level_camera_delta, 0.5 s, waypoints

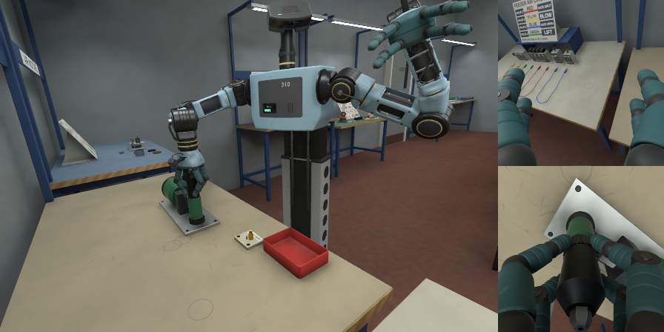R -195 277 728, 0 100 1, -94 0 35, 17, tips 19 -17 130, 19 17 131, -19 8 129, -19 -8 131. L 307 -83 488, -41 34 -85, -81 30 51, 112, tips 19 66 131, 19 -66 131, -19 -66 131, -19 66 131. Base. Camera 399, -2 27 96, 100 6 0

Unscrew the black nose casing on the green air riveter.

R499499498500360498484t499515494i500474488m500481489r500523487 L500500500500500500500 B500500500
